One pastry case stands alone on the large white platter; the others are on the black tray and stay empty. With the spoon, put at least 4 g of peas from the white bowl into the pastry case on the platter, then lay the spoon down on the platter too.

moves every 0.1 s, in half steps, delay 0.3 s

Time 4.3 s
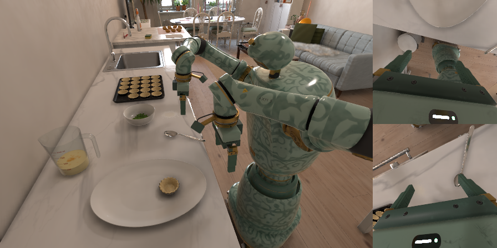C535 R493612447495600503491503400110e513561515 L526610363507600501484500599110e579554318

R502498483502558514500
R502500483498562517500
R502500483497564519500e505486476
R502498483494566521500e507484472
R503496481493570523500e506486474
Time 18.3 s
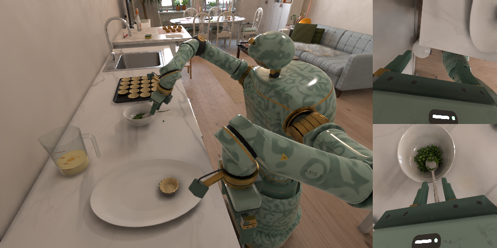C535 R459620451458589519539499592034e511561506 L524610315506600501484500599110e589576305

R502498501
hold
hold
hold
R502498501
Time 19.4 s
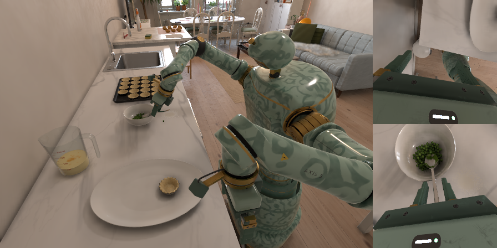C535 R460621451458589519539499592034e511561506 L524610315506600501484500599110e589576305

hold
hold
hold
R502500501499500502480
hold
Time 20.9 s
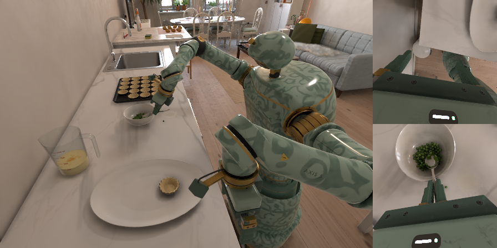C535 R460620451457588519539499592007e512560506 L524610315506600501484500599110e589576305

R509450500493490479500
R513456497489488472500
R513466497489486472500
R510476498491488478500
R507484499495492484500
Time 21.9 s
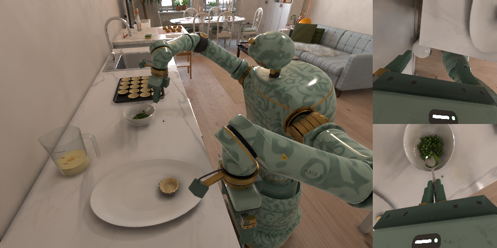C535 R463605450480598505527500596007e514557507 L524610315506600501484500599110e589576305

hold
R499500502498500495500
R499502502497500487500
R496504503495500478500
R495506502494500472500
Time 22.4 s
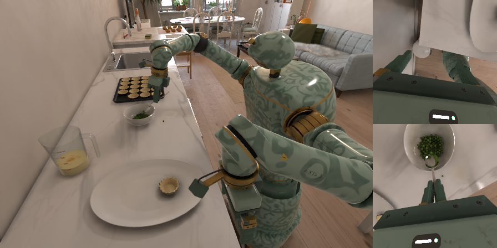C535 R463605450480598505527500596007e514557507 L524610315506600501484500599110e589576305

R493506501493502470500
R493506501492502471500
R495512502494500481500
R497518501497500492500
R499520502499500497500
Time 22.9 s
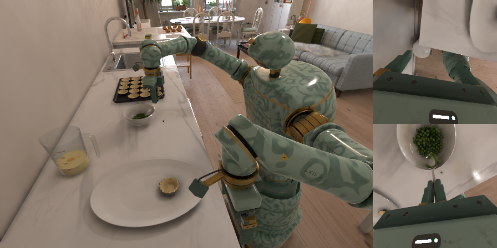C535 R461606451503600500527499596007e511562500 L524610315506600501484500599110e589576305

R499516502
R495514502501500503500
R489510504502500505500
R486510506503500508500
R483510507503500513500
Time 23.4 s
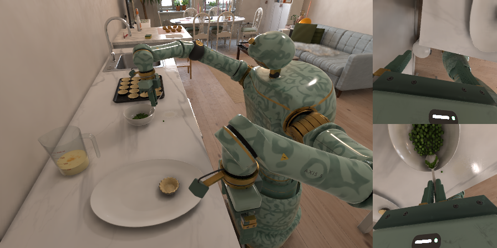C535 R460611451509600498527500596007e509565500 L524610315506600501484500599110e589576305

R484510505504500515500
R487512503505500518500
R490512502505500521500
R491512504505500522500
R491514504506500523500
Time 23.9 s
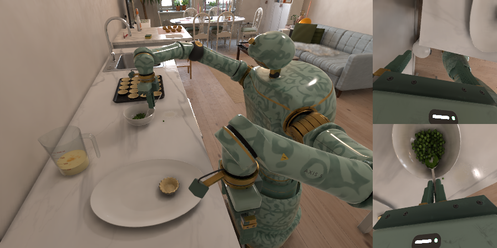C535 R456614452499600501527500596007e509565502 L524610315506600501484500599110e589576305

R491514504506500523500
R492514503506500523500
R492514503506500523500
R491512504507500526500
R491512504507500526500
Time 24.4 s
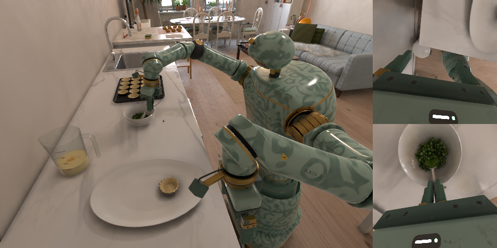C535 R454618453479598506528500596007e509565507 L524610315506600501484500599110e589576305

R494510504507500526500
R495508502506500523500
R492506503505500521500
R492502503505498518500
R494500504505500516500
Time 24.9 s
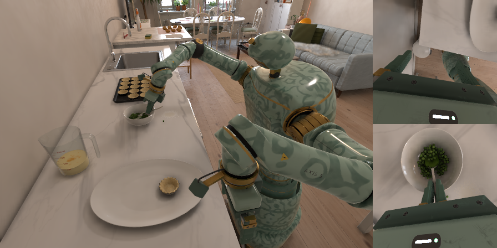C535 R451621454457590512528500596007e510564509 L524610315506600501484500599110e589576305

R494500504504500515500
R495496502505500516500
R492492503505500516500
R495490502505500513500
R500492500503500513500
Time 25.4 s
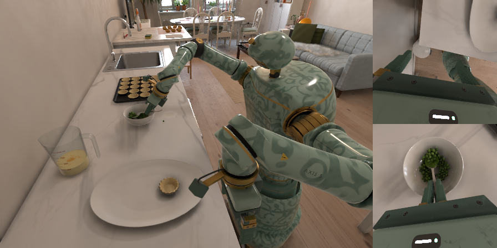C535 R449622454444582515527500596007e511563509 L524610315506600501484500599110e589576305

R510490498503500513500
R520486496504500511500
R525484495505500513500
R526484493505500516500
R523484494506500523500
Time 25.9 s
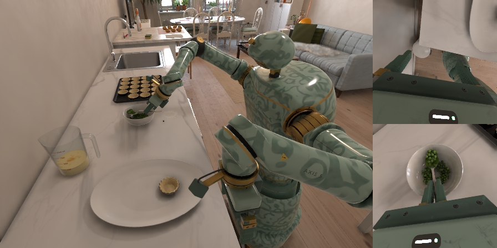C535 R449620454435574518527500596007e512561508 L524610315506600501484500599110e589576305

R522486495508500529500
R517488497511500532500
R512492499510502534500
R505496498508500533500
R504498497508500529500
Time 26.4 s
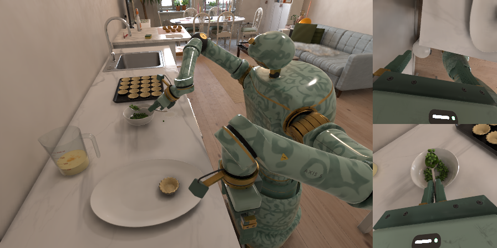C535 R455616452422558522527500596007e515555504 L524610315506600501484500599110e589576305

R503496499505500518500
hold
hold
hold
hold
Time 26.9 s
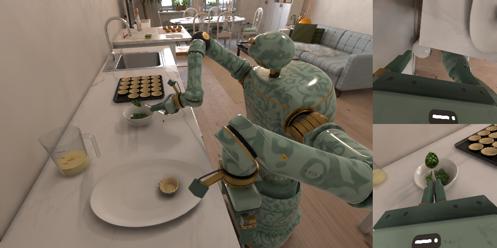C535 R456615452411538525527500596007e516553496 L524610315506600501484500599110e589576305

hold
hold
hold
hold
hold
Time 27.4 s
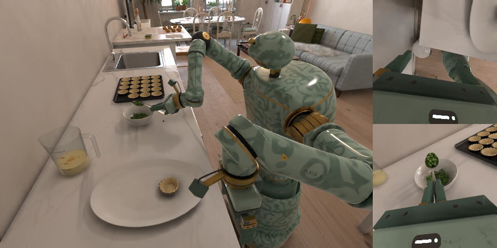C535 R456615452411538525527500596007e516553496 L524610315506600501484500599110e589576305

R505500494502498501500
R510500485500494500500e504494491
R521500468501486498500
R529498452502478496500
R537500434502472496500
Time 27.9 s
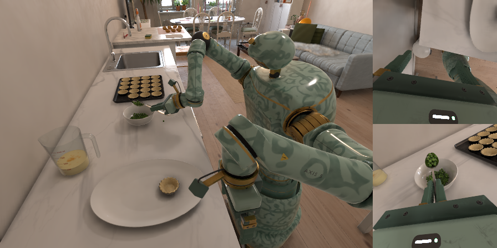C535 R457616451411538524526500596007e516553495 L524610315506600501484500599110e589576305

R545500422500466496500
R552502414500462496500
R553500412500462496500
R553502410501462494500
R553504410501460494500e499506479
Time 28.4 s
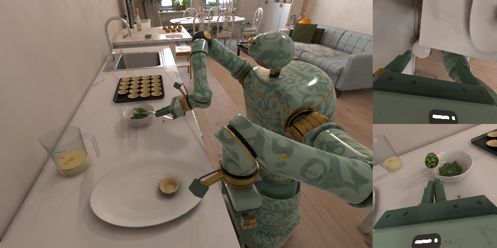C535 R466616435409541504503499600007e517553492 L524610315506600501484500599110e589576305

R554508409501460494500
R556508410500460496500
R555510411500460496500
R555510411500460496500
R554510413501462494500e494520472
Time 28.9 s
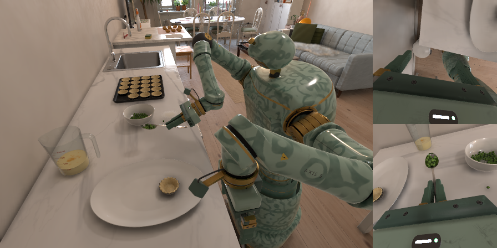C535 R479617412415545474469498595007e516555486 L524610315506600501484500599110e589576305

R555512416501464494500e495522470
R549510428500468496500e495520475
R539510444499474497500
R526504461498480499500
R516504477501488498500
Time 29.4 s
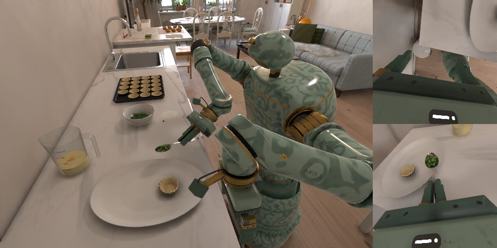C535 R493620389430549448440499580007e514560479 L524610315506600501484500599110e589576305

R507500490
R504498497500498500500
hold
hold
hold
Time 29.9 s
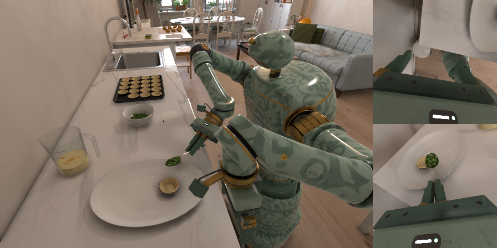C535 R498622382438551440431500572007e513563477 L524610315506600501484500599110e589576305

hold
hold
R502498496498500495500
R503498490499500488500
R504498479500500478500
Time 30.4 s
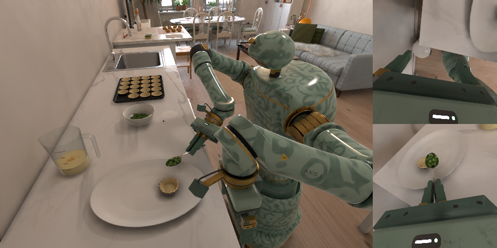C535 R498621382438550440430500572007e513563477 L524610315506600501484500599110e589576305

R505496471501500471500
R506496465499498466500
R509494464500498464500
R509494464499498462500
R507492468499498462500e495520487
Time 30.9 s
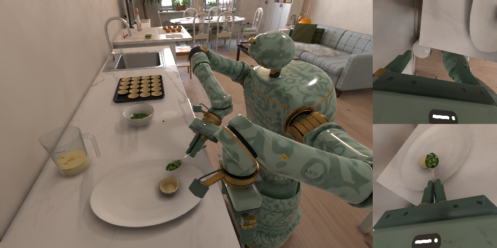C535 R499621377447560440431512572007e511567477 L524610315506600501484500599110e589576305

R504492473497500461500
R503490481496500462500
R497490492496500462500
R492490498496500462500
R490488502496500462500
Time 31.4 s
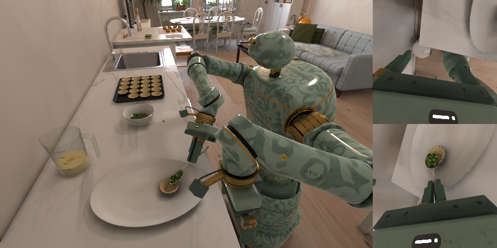C535 R500620369472574439439535571007e510573474 L524610315506600501484500599110e589576305

R488486501496500462500
R487484503496500462500
R486486502496500462500
R485486504495500462500
R484484501495500462500
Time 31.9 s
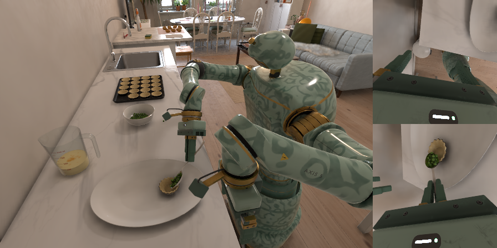C535 R498617368498578437455556570007e507582474 L524610315506600501484500599110e589576305

R483484503495500464500
R484484501497500465500
R486482502497500474500
R493482501497500483500
R497484501
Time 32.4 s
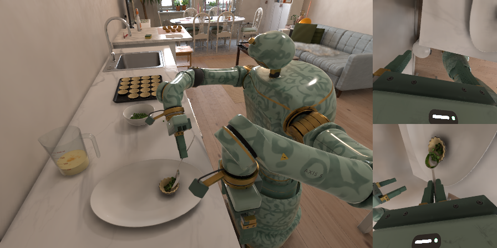C535 R493613369524571434476570567007e507588470 L524610315506600501484500599110e589576305

hold
R500494500500500500500
hold
hold
hold
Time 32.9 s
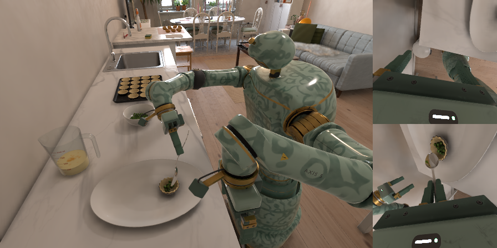C535 R491610369531567433484573566007e508587468 L524610315506600501484500599110e589576305

R504490500504504502500
R507480499508508502500
R507466504515514505500
R505458513521520508500
R497454532526522511500
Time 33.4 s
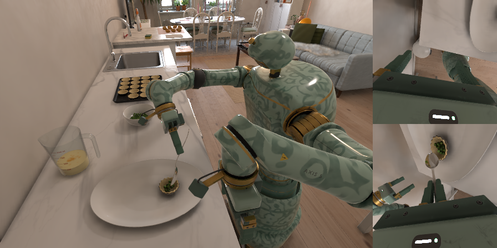C535 R492608369529569434485571569007e509585468 L524610315506600501484500599110e589576305

R490458551527524509500
R481464569527524509500
R474470583527524509500
R468474596527524509500
R464480603528524507500
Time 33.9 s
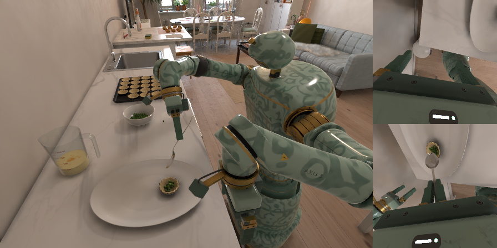C535 R490598378511584447496554584007e511570472 L524610315506600501484500599110e589576305

R461488606528524507500
R460492607527522509500
R458496607527520509500
R457500608525520508500
R456506607525522508500
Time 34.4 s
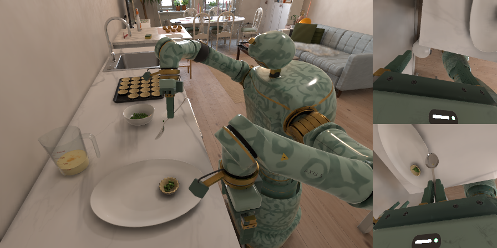C535 R481594404495594467512534593007e513559486 L524610315506600501484500599110e589576305

R454510607527524509500
R454514602527524509500
R456518597527524509500
R462520581525522508500
R468520564523518507500
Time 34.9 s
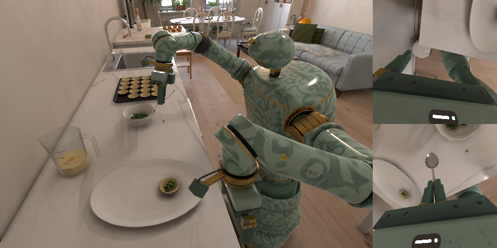C535 R469596431483598491530514594007e515554497 L524610315506600501484500599110e589576305

R477516542518512504500
R487510522512508504500
R496504509
hold
hold
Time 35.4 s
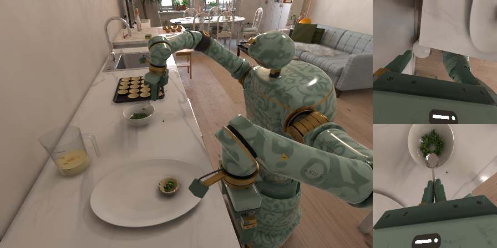C535 R462600446479597510543500590007e516553499 L524610315506600501484500599110e589576305

hold
R499504502496500494500
R496510503494500486500
R493516505489500477500
R493520505485500472500
R492522507484500470500
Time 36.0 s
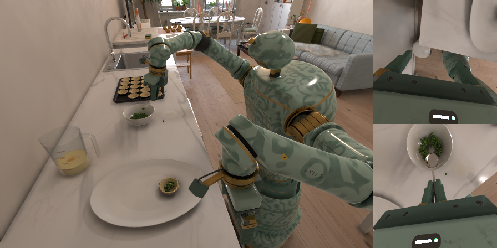C535 R461601446481598509544500590007e515555498 L524610315506600501484500599110e589576305

R492522507484500470500
R494522504490500479500
R497522501496500491500
R499520502
R499518502
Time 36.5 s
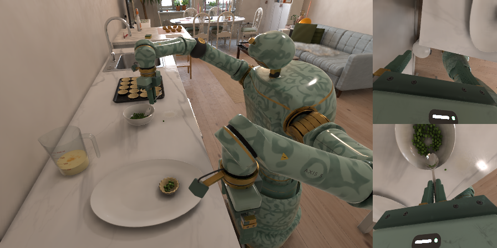C535 R459607448507600496544500590007e510563496 L524610315506600501484500599110e589576305

R494514504
R491510504503500504500
R487508507504500509500
R485510508505500512500
R485510508506500514500
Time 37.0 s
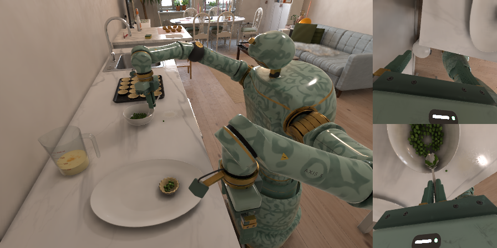C535 R458612449508600496544500590007e509565496 L524610315506600501484500599110e589576305

R487512509507500517500
R490512506508498520500
R493514505510500521500
R491514504510500521500
R490514506510500521500
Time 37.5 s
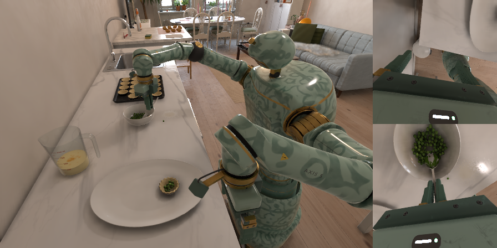C535 R454615450496600502544500590007e509565499 L524610315506600501484500599110e589576305

R490514506511500523500
R493514505511500523500
R494514504511500523500
R494512504511500523500
R493508505513500524500
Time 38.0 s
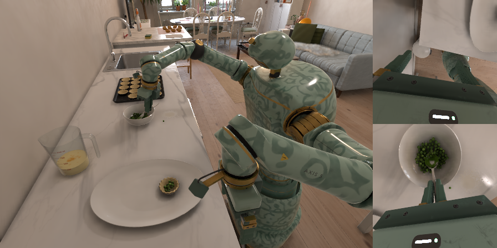C535 R451618452476596511543500590007e510563502 L524610315506600501484500599110e589576305

R493508505511500523500
R494506504510500521500
R494504504507498517500
R494500504506498514500
R496498504506500514500
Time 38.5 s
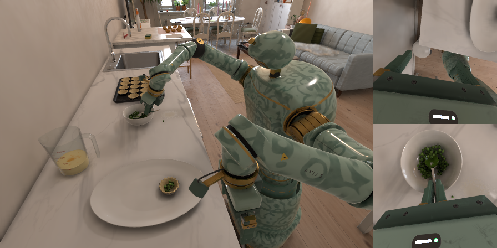C535 R449622452457588521544500590007e511562502 L524610315506600501484500599110e589576305

R494496504508500515500
R494494504508500515500
R496490503507500513500
R501490503505500512500
R510488498504500511500
